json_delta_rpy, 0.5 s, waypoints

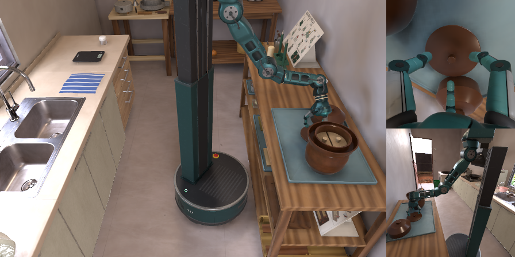R 545 165 78, 9 0 -100, -72 69 -6, 85, tips 0 -51 153, 44 25 153, -44 25 152. Base. Camera 711 -1179 1127, -44 61 -66, 82 57 -3

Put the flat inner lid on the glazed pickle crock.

{"arm": {"position": {"x": -0.7, "y": 0.1, "z": -6.8}, "rotation": {"roll": -0.2, "pitch": 0.0, "yaw": 0.0}, "grip": 0.58, "thumb": {"thumb_x": 0.0, "thumb_y": -0.3, "thumb_z": 0.0}, "index": {"index_x": 0.1, "index_y": 0.4, "index_z": 0.0}, "middle": {"middle_x": -0.2, "middle_y": 0.4, "middle_z": 0.0}}}
